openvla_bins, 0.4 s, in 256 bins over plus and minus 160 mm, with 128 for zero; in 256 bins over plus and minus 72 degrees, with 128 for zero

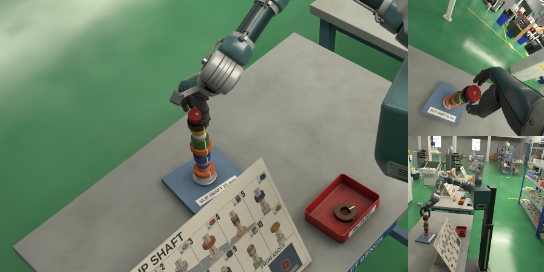R -18 -52 1608, 9 68 73, -55 -58 60, 56, tips 14 12 124, 23 83 126, 6 83 125, -10 40 61, -22 40 55. Base. Camera 1396, -8 -68 -73

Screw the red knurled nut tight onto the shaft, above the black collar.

128 128 128 121 76 71 146 128 128 128 128 128 128 128 126 128 128 128 129 127 128 130 128 128 128
